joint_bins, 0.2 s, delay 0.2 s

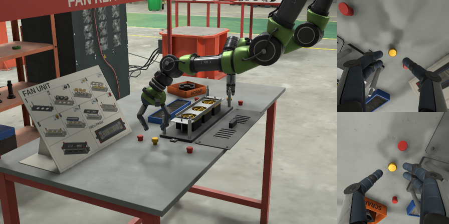R joints 3 12 71 -39 -69 -104, 556 -312 64, 0 0 -100, -35 94 0, 44, tips 0 -31 145, 12 30 147, -12 30 147. L joints 4 19 63 -25 -49 -138, 631 299 75, 0 0 -100, 82 57 0, 43, tips 0 30 145, 12 -30 146, -12 -30 147. Torso joints 836. Base. Camera -132 1615 647, 45 -83 -32, -88 -47 -1

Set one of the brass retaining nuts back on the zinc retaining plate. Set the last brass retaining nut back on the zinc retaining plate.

128 129 127 128 129 128 89 128 128 128 128 128 128 128 128 128 128 128 127 127 129 129 88 128 128 128 128 128 128 128 128 128 128 128 128 128
